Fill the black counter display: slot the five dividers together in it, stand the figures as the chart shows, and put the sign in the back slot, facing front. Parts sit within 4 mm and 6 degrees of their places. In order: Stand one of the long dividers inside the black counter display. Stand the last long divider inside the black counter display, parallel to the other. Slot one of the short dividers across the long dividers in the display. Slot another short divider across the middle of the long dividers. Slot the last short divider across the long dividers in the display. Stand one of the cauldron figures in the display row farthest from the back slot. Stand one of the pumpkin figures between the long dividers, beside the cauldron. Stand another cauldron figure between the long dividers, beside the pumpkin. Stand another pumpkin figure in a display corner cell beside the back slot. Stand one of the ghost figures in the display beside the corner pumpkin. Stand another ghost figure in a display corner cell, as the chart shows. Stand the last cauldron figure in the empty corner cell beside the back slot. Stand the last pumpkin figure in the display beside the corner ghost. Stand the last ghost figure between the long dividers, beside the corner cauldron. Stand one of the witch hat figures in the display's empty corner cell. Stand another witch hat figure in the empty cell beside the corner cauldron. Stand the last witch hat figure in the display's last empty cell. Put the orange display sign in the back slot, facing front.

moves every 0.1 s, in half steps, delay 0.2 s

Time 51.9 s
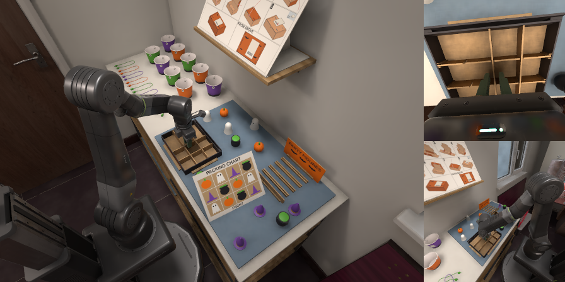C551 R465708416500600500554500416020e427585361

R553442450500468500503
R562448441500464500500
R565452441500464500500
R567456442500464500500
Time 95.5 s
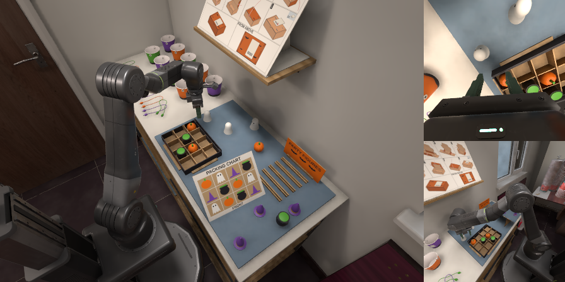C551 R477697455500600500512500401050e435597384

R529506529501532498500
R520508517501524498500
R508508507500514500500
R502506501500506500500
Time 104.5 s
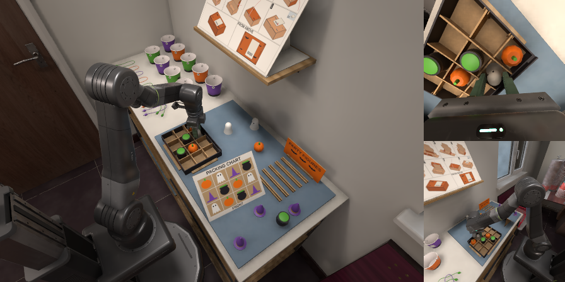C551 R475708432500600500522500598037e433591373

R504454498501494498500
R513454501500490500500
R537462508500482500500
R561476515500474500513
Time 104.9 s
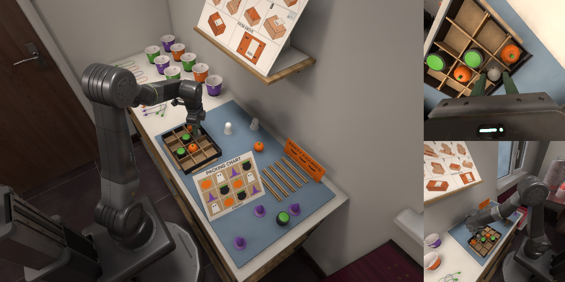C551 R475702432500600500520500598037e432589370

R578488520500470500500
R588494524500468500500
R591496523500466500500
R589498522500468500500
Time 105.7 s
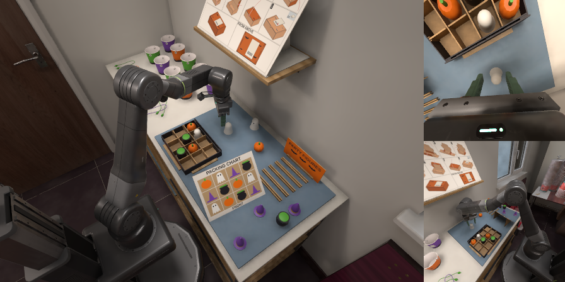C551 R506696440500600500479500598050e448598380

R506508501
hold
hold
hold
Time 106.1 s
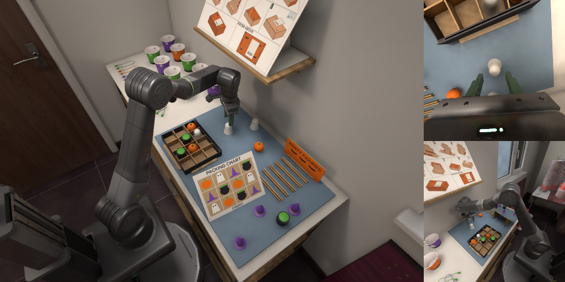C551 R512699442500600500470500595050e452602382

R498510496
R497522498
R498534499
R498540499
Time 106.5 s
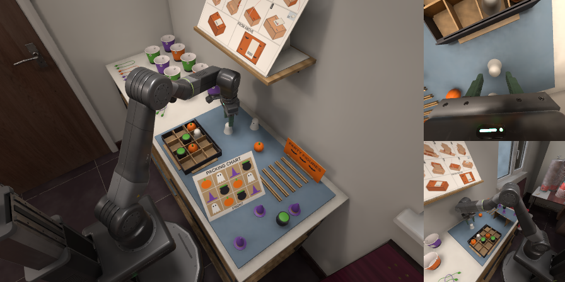C551 R512700442500600500470500596050e452602383

R499534497
R499522497
R499508497
hold
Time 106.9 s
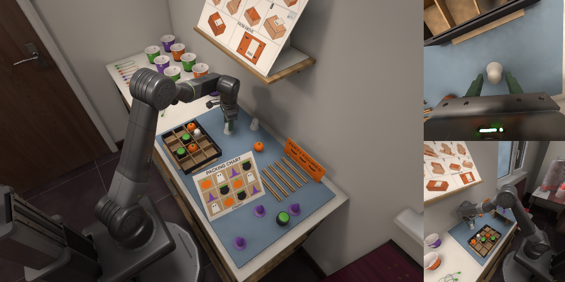C551 R512708442500600500470500596050e454604385

hold
R498498499500498500477
hold
hold
hold
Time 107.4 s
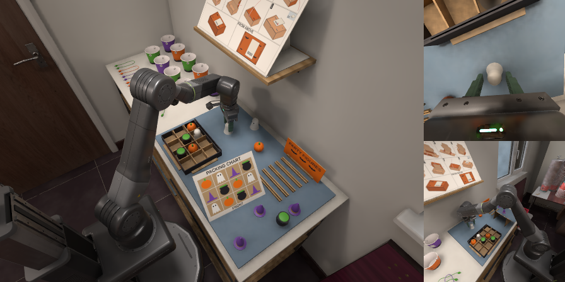C551 R512709442500600500470500595050e454605385

hold
hold
hold
R499498497501500498495
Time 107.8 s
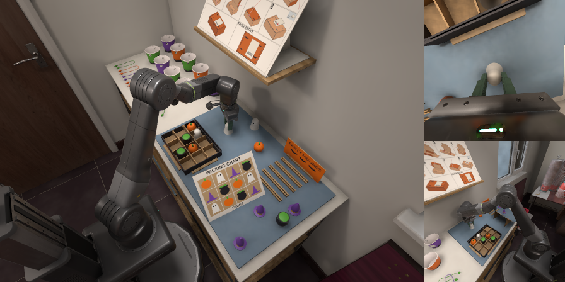C551 R512709442500600500470500595031e454605386

hold
hold
hold
R499488497500506500500
R497476498500514500500
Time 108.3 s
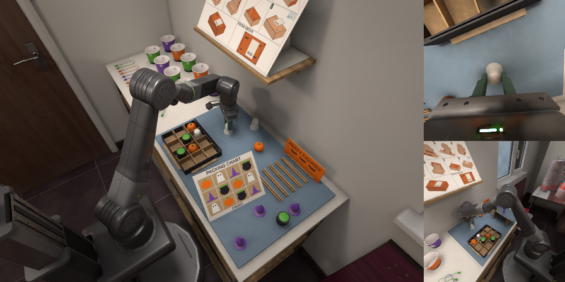C551 R512709442501600500470500595031e454605385

R493470496502524501500
R489470496502534501500
R484474495500538500500
R481476496500538500500
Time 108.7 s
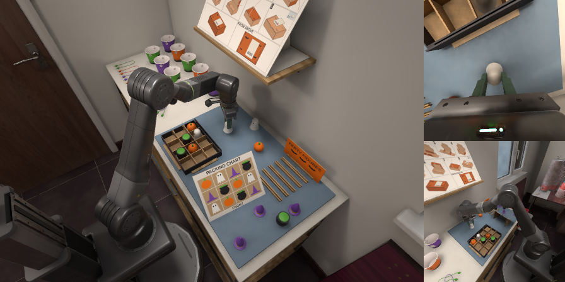C551 R511705442500600500479500598031e453603384

R478478494500538500500
R476478493500538500500
R476478493500536500500
R476482493499536502500
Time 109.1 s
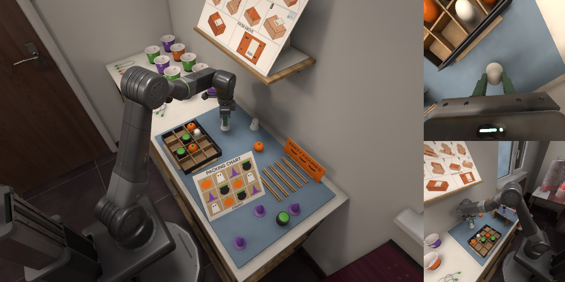C551 R507700441500600500508500600031e449600381

R474484494499538502500
R474484494500538500500
R474484494500538500500
R473484491500538500500
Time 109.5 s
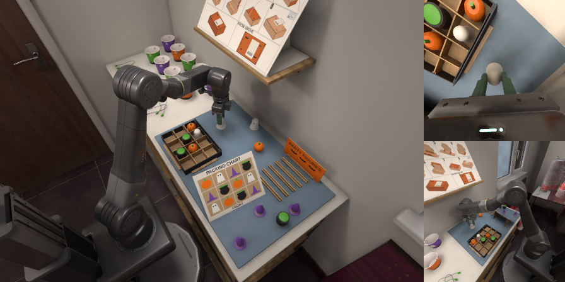C551 R502696440500600500535500594031e446597379

R472486493500538500500
R472486493500538500500
R472486493500538500500
R473486491502536501500
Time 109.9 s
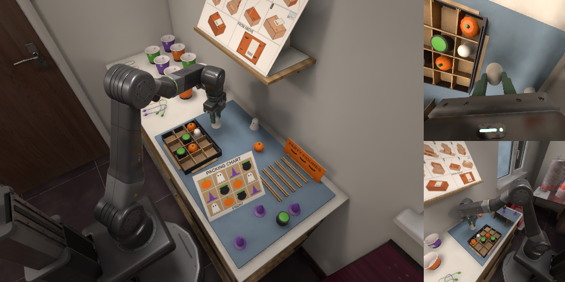C551 R497693439500600500560500580031e442594376

R472488493502536501500
R472488493500538500500
R472488493500538500500
R471488490500538500500
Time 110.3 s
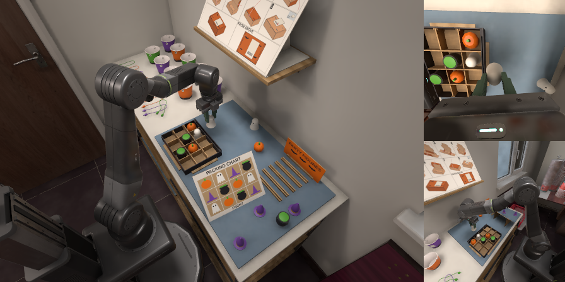C551 R491691438500600500580500560031e438592373

R470490492500538500500
R472492493500538500500
R472492493500536500500
R470490492500536500500
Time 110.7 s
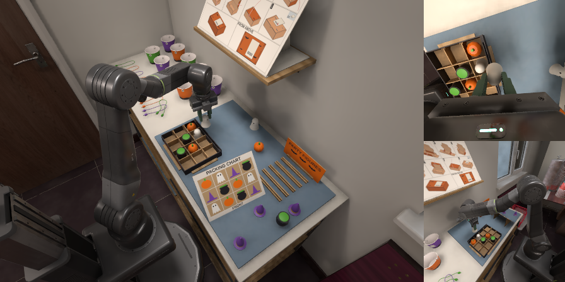C551 R485689437500600500594500535031e435590370

R470490492500538500500
R473492491502536501500
R482496494502522501500
hold
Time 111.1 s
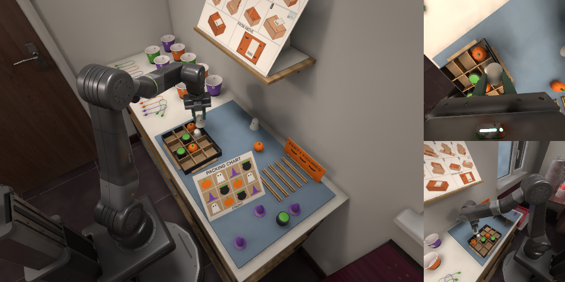C551 R478687436501600500600499507031e431588367

hold
hold
R489496496500516500500
R476494493500532500500
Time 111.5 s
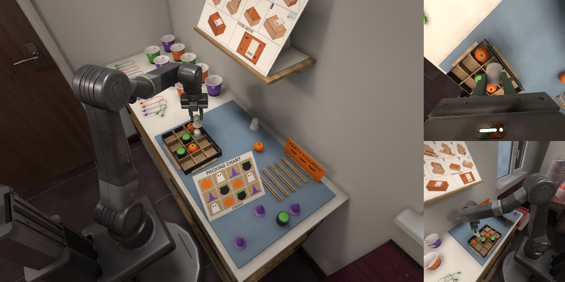C551 R476687435500600500600500497031e430587366

R468492491500538500500
R468494491500538500500
R471496490500538500500
R472496493500538500500
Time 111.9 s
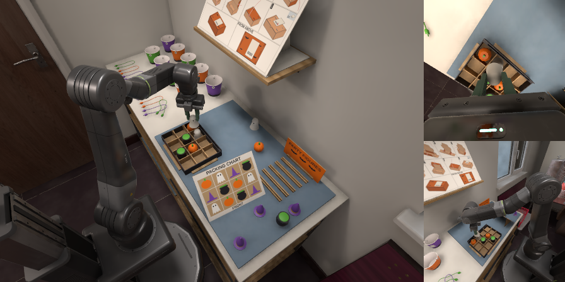C551 R471686434500600500597500475031e428586364

R470498492499536502500
R470500492499536502500
R470498492502538501500
R470498492502538501500
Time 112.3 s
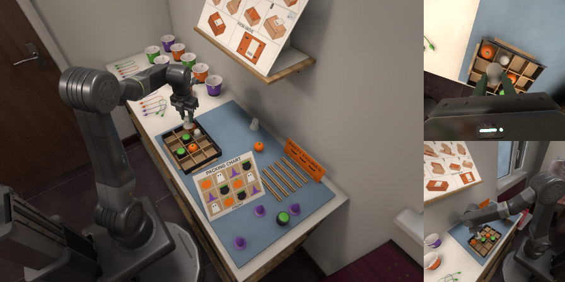C551 R465686433500600500586500449031e425585361

R470500492500538500500
R472502493500538500500
R472504493500538500500
R470504492500538500500
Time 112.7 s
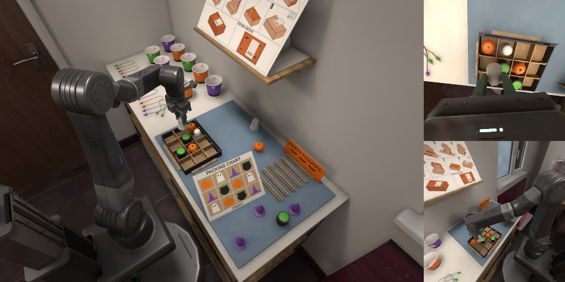C551 R459686432500600500568500427031e423584358

R470504492500538500500
R472506493502536501500
R474508494502536501500
R474510494500538500500
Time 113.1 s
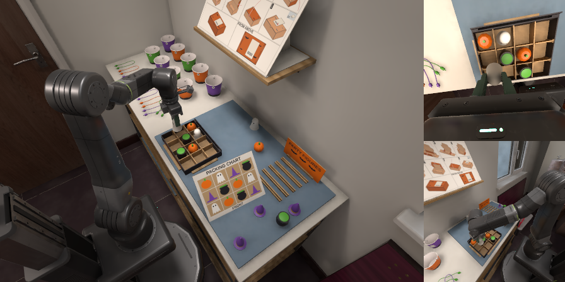C551 R452687430500600500545500411031e421583356

R474512494500538500500
R475514492500538500500
R476516493499538502500
R480518495502538501500
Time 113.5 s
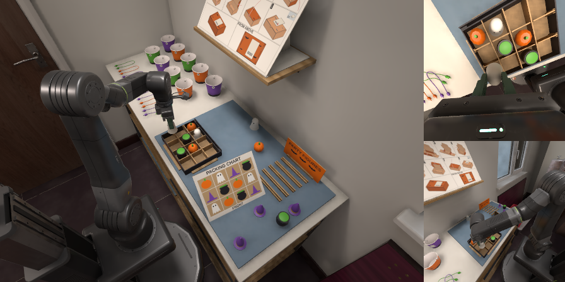C551 R446690429500600500518500402031e419583355

R484520495500534500500
R489520496500530500500
R495516497500522500500
R499512497500514500500
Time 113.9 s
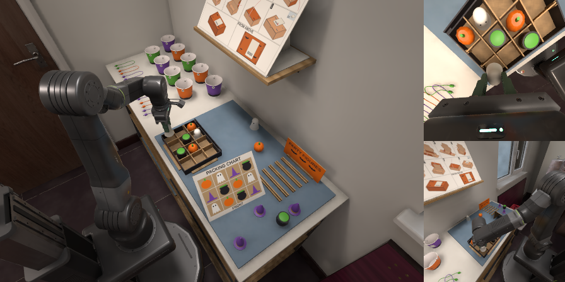C551 R442694428500600500492500400031e418583356

R499506497
R499502497500502500500
hold
R501498498
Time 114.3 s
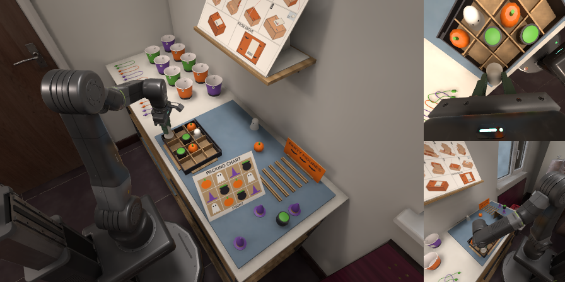C551 R442697428500600500482500402031e418583358

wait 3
R501512498
R501526498
R501538498
R501542498
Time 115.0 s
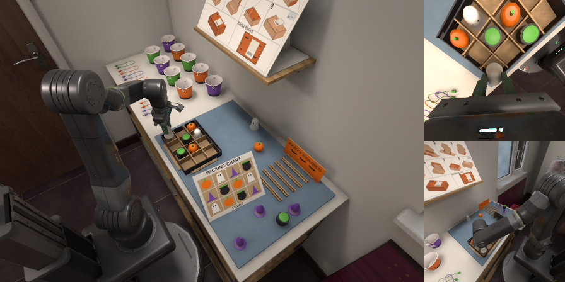C551 R442698428500600500482500402031e418583358

R501536498
R500526500502500501510
R501512498502500501507
hold
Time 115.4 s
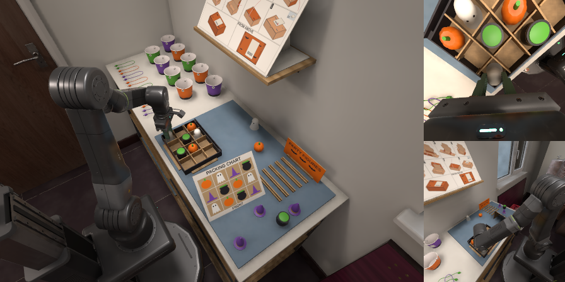C551 R442706428500600500482500402031e419585364

R499500497
hold
hold
hold
R501500498
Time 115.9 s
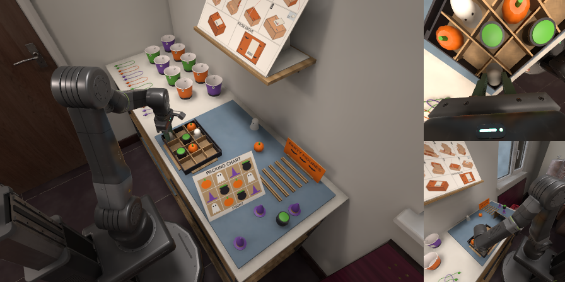C551 R442708428500600500482500402031e419586365

hold
hold
hold
R501480498
R502460497
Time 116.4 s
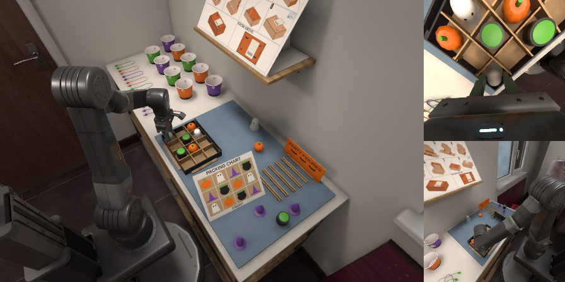C551 R442708428500600500482500402038e419586365

R511454490
R524456479
R548458458
R568460440500498500518
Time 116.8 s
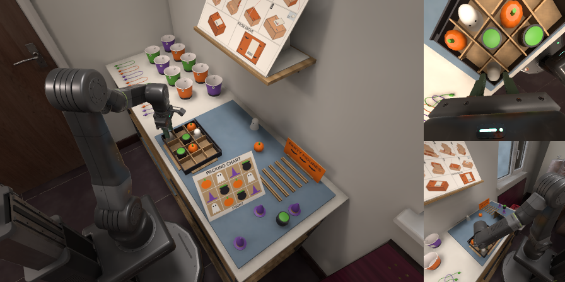C551 R444700427500600500482500402038e418584360

R578464430500492500500
R581466429498486499500
R581470429498482499500
R582472427498480499500
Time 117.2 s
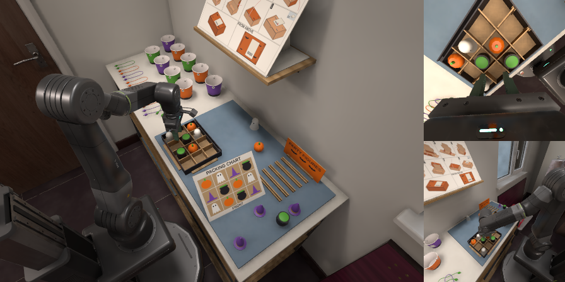C551 R458692415499600501486501401038e421581349

R582472427499480497500
R582472427499482497500
R582472427498482499500
R582472427500480500500
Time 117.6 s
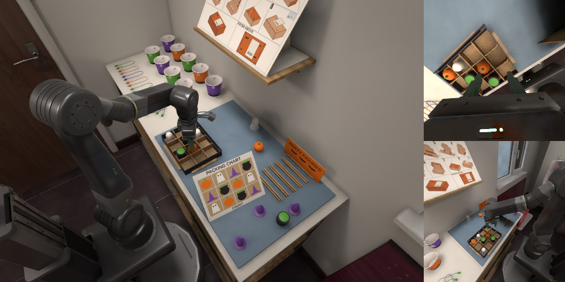C551 R475686399500600501500501400056e422580341

R580472426500480500500
R580474426498482499500
R580476426498482499500
R581482425498480499500
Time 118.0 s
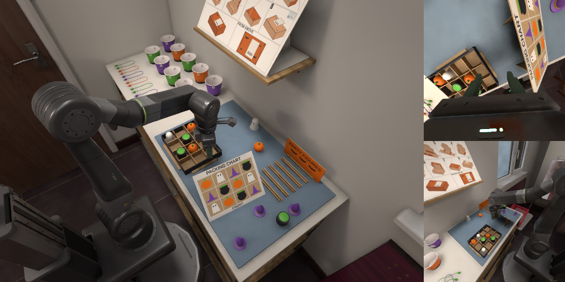C551 R492680384499600501514501401056e424580337

R582494423499480497500
R581508425499480497500
R580518426498482499500
R582526427498482499500
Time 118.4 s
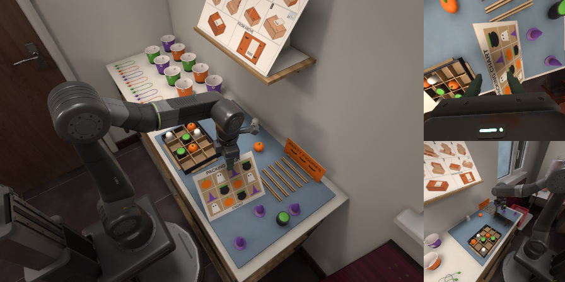C551 R510677368500600501528501404056e429580337

R584530428498480499500
R583532430498480499500
R580534431498482499500
R580536431498482499500
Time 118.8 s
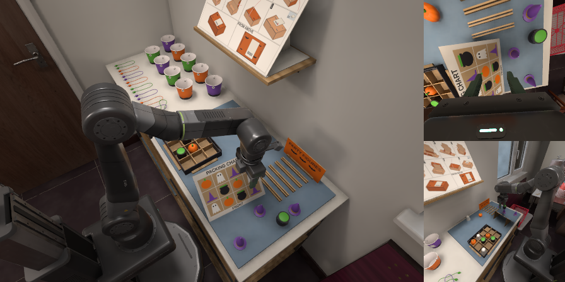C551 R527683352499600501541501409056e443583339

R579536433499484497500
R578538434499488497500
R570538439
R564536447500498500500
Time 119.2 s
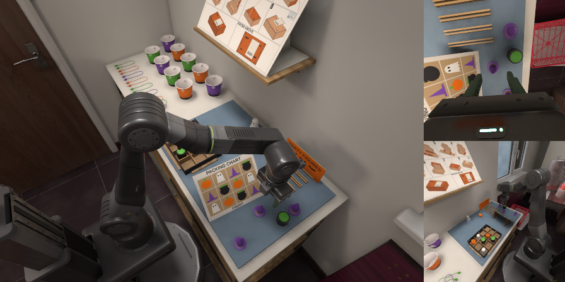C551 R544691337500600500552501415056e460589337

R543528462
R524520479
R507508492
hold
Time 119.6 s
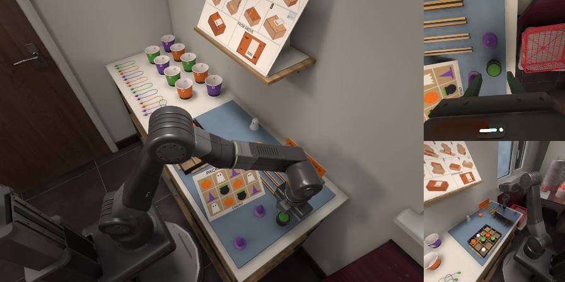C551 R556698327499600501554501416056e474597334

hold
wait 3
R496498502
R495498504
hold
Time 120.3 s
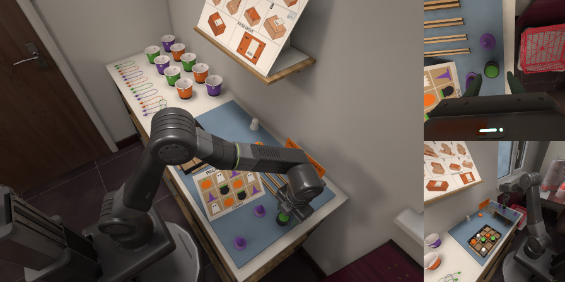C551 R557699327500600500554501416056e475598334

hold
hold
R498508503
R497520505
R494534506
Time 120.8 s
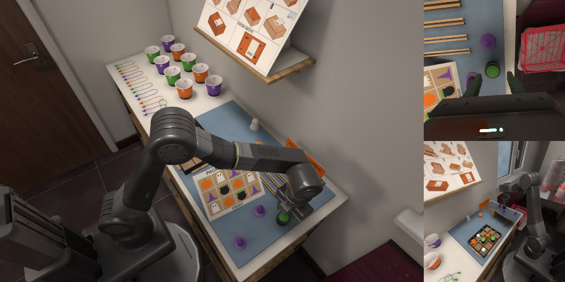C551 R557699327500600500554501416056e475597334

R494540506
R495534504
R497522501
R497508501
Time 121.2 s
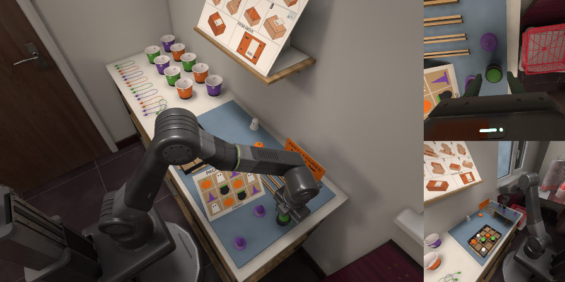C551 R556706328500600500554501416056e477599335

hold
hold
R497498501500500500481
hold
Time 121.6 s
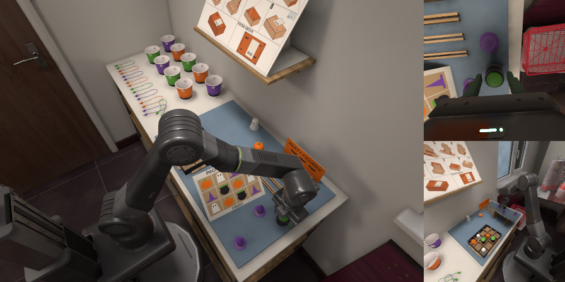C551 R556709328500600500554501416056e478600335

hold
hold
hold
hold
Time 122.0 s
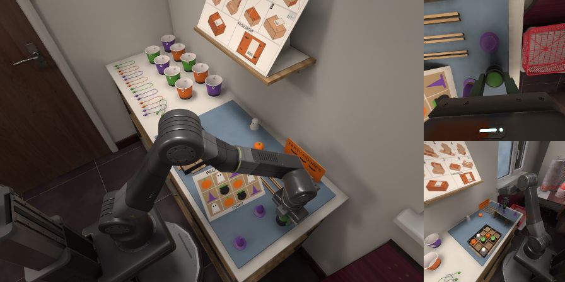C551 R556709328500600500554501416041e478600335

R498484503498500499495
R496468514
R495460548
R493462579
R491468599
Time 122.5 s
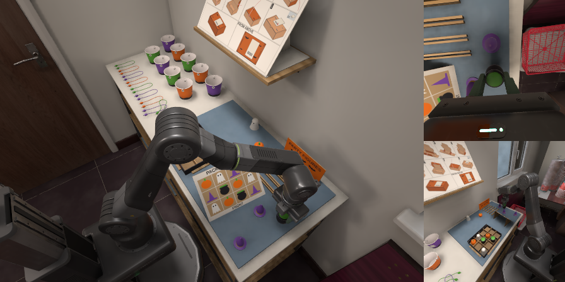C551 R556705331500600500554500416041e477599336

R487476606
R483482608
R480486609
R476488609
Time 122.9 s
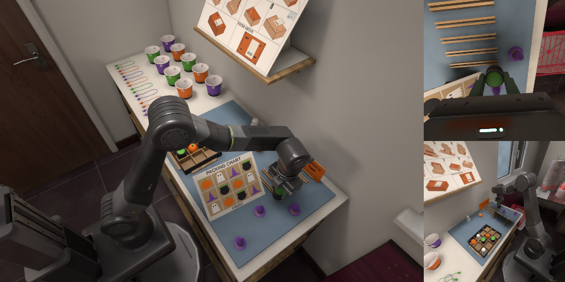C551 R554699352500600499554499416041e473597344

R471490606
R461490602
R451490599
R438492591
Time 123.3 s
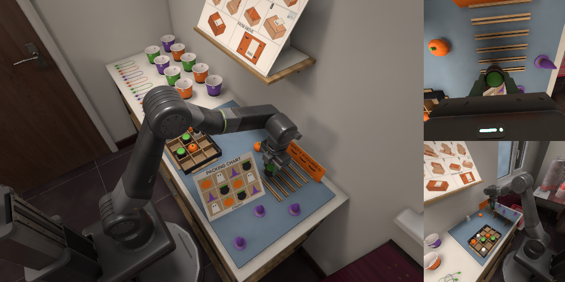C551 R549697375500600499554499416041e469597353

R426492579
R415490566
R405490556
R398490544
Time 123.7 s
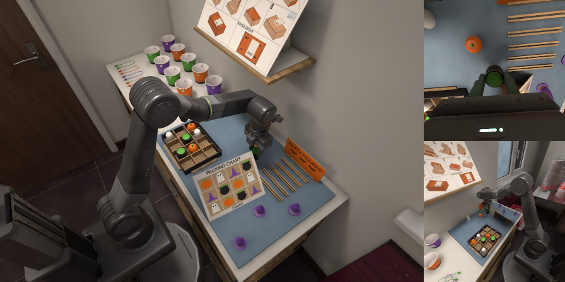C551 R535695394500600499554499416041e461595360

R395492533502500501500
R394494526
R393496521
R398500517
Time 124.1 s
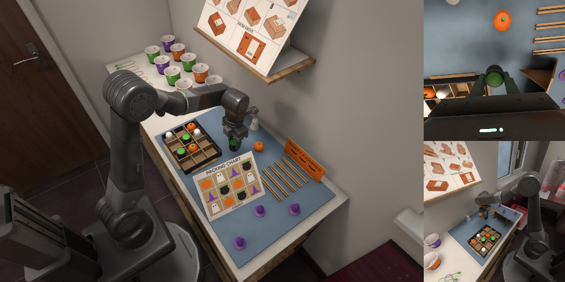C551 R513694403500600500554500416041e448589360

R411506510
R439512506
R467516501
R487510499
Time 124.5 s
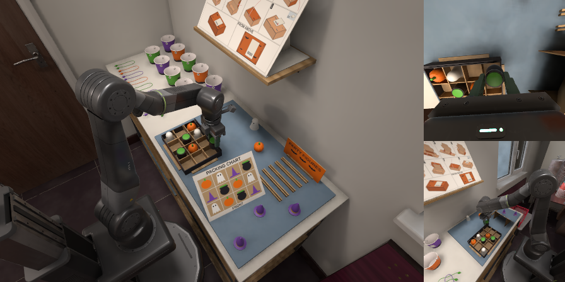C551 R493695407500600500554500416041e436585356

hold
R500498500
hold
hold
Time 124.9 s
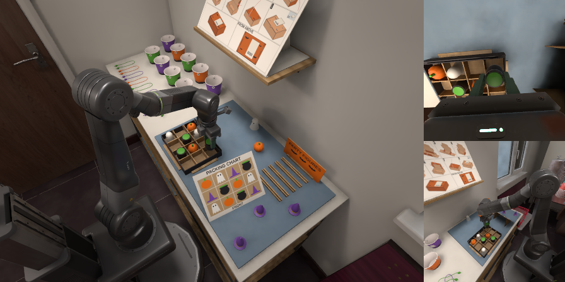C551 R490697407500600500554500416041e435585356

R499500497
R499502497
R499512497
R499524497
R500536500
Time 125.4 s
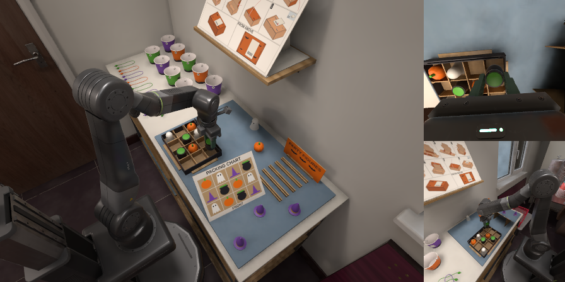C551 R490697407500600500554500416041e435585356

R500542500
R498536499
R499526497501500498510
R499512497501500498506
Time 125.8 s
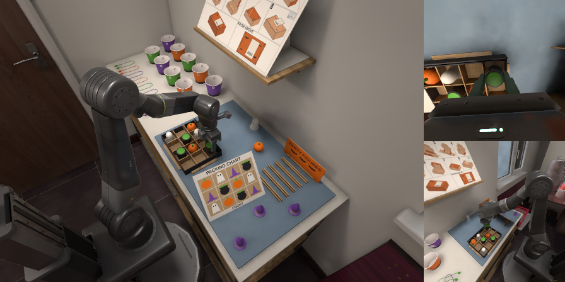C551 R491704407500600500554500416041e437586360

hold
hold
hold
hold
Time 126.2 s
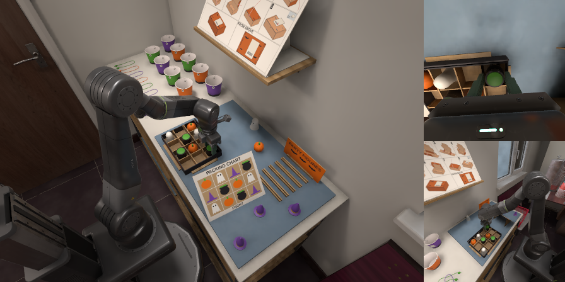C551 R491708407500600500554500416047e438587361

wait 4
R501500498
R502500497
hold
hold
hold
R498480499
